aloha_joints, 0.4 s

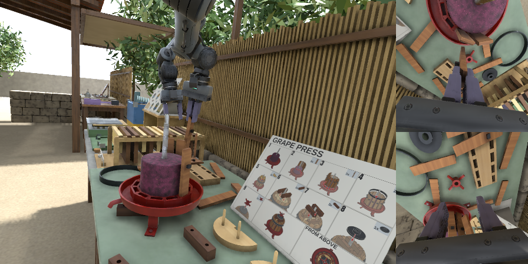R joints 23 68 -81 102 -41 -12 7, 185 -326 269, -17 27 -95, -97 -21 12, 53. L joints 27 4 -97 93 -60 -67 40, 130 -104 301, 9 -14 -99, 86 -48 15, 11. Torso joints 787. Base. Camera 228 695 396, -15 -97 -18, -99 14 9
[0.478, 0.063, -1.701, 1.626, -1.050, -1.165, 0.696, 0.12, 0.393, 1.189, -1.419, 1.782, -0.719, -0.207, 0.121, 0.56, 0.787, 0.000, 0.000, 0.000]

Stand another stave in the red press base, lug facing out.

[0.352, 0.241, -1.634, 1.718, -1.109, -1.223, 0.880, 0.00, 0.219, 1.341, -1.470, 1.799, -0.421, -0.286, 0.103, 0.56, 0.786, 0.000, 0.000, 0.000]
